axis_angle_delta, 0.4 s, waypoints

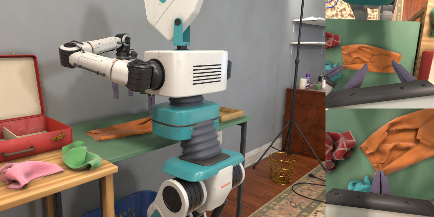R 472 -173 57, 0 0 -100, 60 80 0, 3. L 392 71 203, 0 1 -100, -18 98 1, 90. Base. Camera -755 853 421, 73 -66 -20, -67 -74 0

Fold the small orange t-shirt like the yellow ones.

right position: -1.0 -0.1 -1.1; rotation: -0.02 0.01 1.00 15.0; gripper: 0.1
left position: 0.0 0.0 0.0
base: 0.0 0.0 0.0
